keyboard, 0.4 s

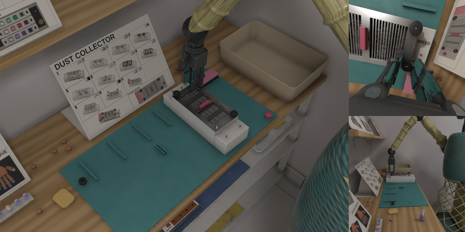R 67 1015 1049, 0 100 0, -60 0 80, 31. Base. Camera 1124, 0 76 65, 100 0 0

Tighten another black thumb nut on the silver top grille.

> q52
